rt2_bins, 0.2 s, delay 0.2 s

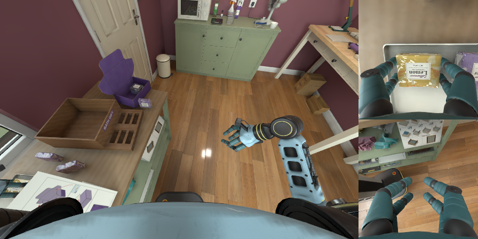R 367 -222 980, 22 48 -85, 91 -42 0, 22, tips 19 -19 131, 19 19 131, -19 19 131, -19 -19 131. L 188 745 844, 18 5 -98, -11 -99 -7, 77, tips 19 47 131, 19 -47 131, -19 -46 131, -19 48 131. Base. Head 0 54. Camera 123 0 1477, 58 0 -81, 0 -100 0

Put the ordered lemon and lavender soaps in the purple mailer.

0 128 129 128 128 128 128 205 128 128 128 128 128 128 128 128 128 128 128 128 127 124 142 128 128 128 112 128 128 128 128 128 128 128 128 128 128 127 127 128 128 128 128 128
